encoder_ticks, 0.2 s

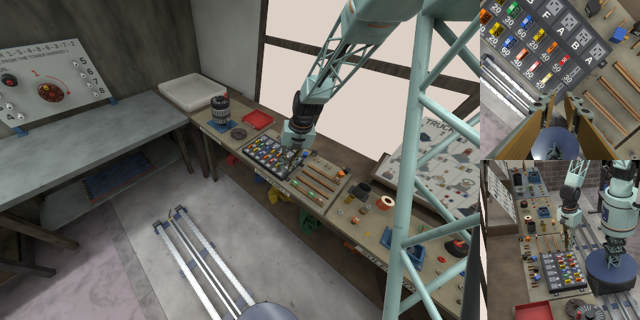R joints -42 39 110 1 32 5, 574 484 76, 0 1 -100, 59 -81 -1, 22. Torso joints 155. Base. Camera 35 266 711, 47 48 -74, 71 -70 0
1576,2488,3295,2054,2407,2103,22,155,0,0,2048

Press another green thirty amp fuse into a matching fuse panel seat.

1590,2477,3323,2049,2392,1888,22,155,0,0,2048
